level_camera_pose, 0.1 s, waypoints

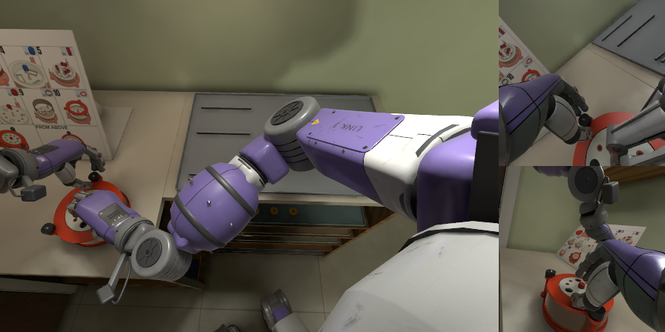R -324 461 143, -66 74 13, -51 -57 64, 29, tips 16 26 124, 24 70 126, 7 70 125, -10 40 66. L -358 467 249, 0 100 1, -16 1 -99, 28, tips 15 -26 125, 24 -68 125, 7 -69 125, -10 -40 66. Base. Head -29 60. Camera 534, 0 86 51, 100 0 0
R419615286434574513449443564029t500500500i500500500m500500500r500500500 L410617312500600501484501401028t500500500i500500500m500500500r500500500 B500500500 E500500

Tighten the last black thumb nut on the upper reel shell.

R419618286435575513448443564057t493472500i501499500m500499500 L410617312500600501531501405028t501500500 E497496
